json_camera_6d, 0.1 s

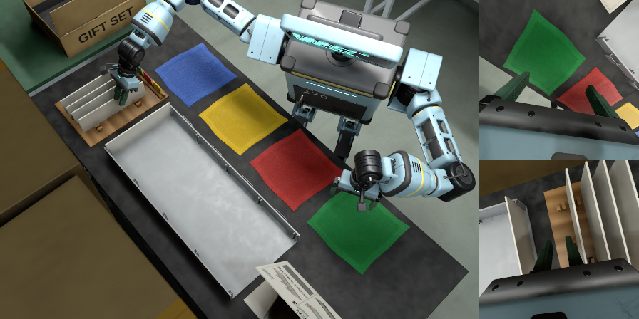R -446 -223 1700, -36 70 62, -64 -66 38, 26. L 342 122 1395, 0 50 87, -93 -31 18, 110. Base. Camera 1479, 0 -50 -87
{"right": {"position": [-0.446, -0.223, 1.700], "rotation": [-0.678, 0.260, -0.688, -0.644, -0.662, 0.384], "gripper": 0.026}, "left": {"position": [0.342, 0.122, 1.395], "rotation": [-0.363, 0.808, -0.464, -0.932, -0.314, 0.182], "gripper": 0.110}, "base": [0.000, 0.000, 0.000]}

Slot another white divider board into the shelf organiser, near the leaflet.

{"right": {"position": [-0.465, -0.244, 1.715], "rotation": [-0.671, 0.248, -0.699, -0.644, -0.662, 0.384], "gripper": 0.026}, "left": {"position": [0.342, 0.122, 1.395], "rotation": [-0.363, 0.808, -0.464, -0.932, -0.314, 0.182], "gripper": 0.110}, "base": [0.000, 0.000, 0.000]}
